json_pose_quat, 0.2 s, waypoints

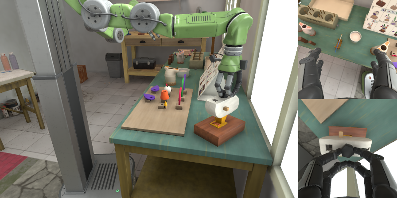R 672 -298 184, 0 0 -100, 74 67 0, 24, tips 17 -20 146, 18 20 146, -18 5 141, -18 -5 141. L 409 551 300, 57 2 -82, 4 -100 0, 126, tips 18 74 147, 18 -74 147, -18 -74 147, -18 74 147. Base. Camera 399 -1003 490, -4 91 -41, 100 2 -4
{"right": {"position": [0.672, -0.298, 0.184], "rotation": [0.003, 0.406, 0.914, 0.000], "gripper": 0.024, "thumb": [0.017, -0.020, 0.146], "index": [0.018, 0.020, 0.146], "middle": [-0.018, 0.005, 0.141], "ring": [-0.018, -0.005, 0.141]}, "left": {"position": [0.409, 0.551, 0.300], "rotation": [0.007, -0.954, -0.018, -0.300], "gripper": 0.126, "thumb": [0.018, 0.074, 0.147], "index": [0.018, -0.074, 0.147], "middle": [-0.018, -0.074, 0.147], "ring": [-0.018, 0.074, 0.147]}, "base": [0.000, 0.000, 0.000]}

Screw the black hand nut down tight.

{"right": {"position": [0.669, -0.301, 0.183], "rotation": [0.002, 0.510, 0.860, 0.000], "gripper": 0.008, "thumb": [0.019, 0.006, 0.134], "index": [0.018, -0.019, 0.125], "middle": [-0.018, -0.015, 0.129], "ring": [-0.018, 0.015, 0.129]}}
